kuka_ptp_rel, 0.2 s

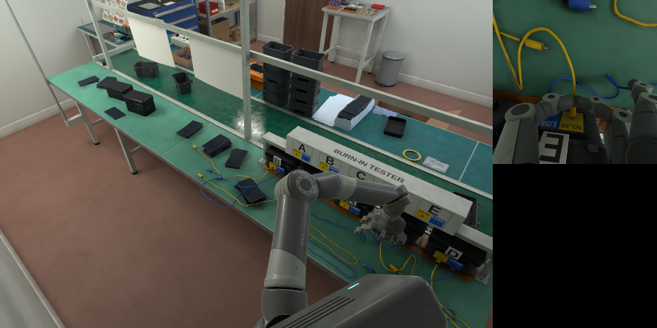R joints 53 69 -65 88 -90 -67 61, 20 -662 800, -6 -17 -98, 100 5 -7, 0, tips 0 -14 158, 30 101 173, 0 8 161, -30 101 173. Torso joints 705. Base. Camera -42 220 1868, 49 -55 -68, -76 -65 -3

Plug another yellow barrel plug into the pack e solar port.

PTP_REL {A1 0.32, A2 0.28, A3 0.13, A4 -0.79, A5 -0.09, A6 -0.14, A7 0.51}
GRIP(0.1)
